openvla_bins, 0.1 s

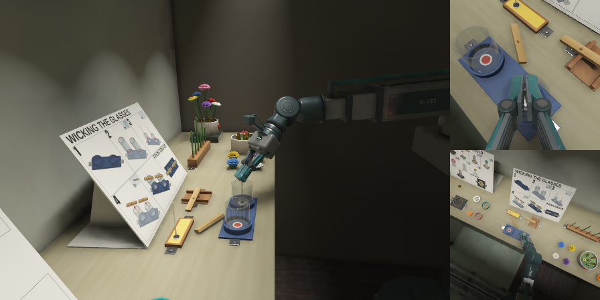R 46 68 785, -57 78 -24, -62 -23 75, 1. Base. Camera 408, -4 -95 -31

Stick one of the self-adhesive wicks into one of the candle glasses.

128 128 128 128 128 128 0 128 128 128
